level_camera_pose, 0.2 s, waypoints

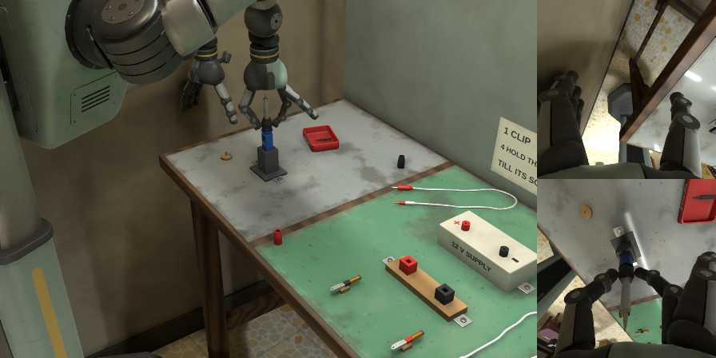R -24 659 1253, 0 100 0, 97 0 23, 23, tips 0 -22 145, 23 99 133, 0 19 147, -23 102 129. L -173 749 1490, 0 100 0, 80 0 -60, 126, tips 0 76 145, 23 -74 147, 0 -74 147, -23 -74 147. Camera 1571, -2 54 84, 100 3 0
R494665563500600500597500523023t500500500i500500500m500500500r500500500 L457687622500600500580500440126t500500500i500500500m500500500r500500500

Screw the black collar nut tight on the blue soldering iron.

R494665563500600500598500520005t500505500i500503497m500495500
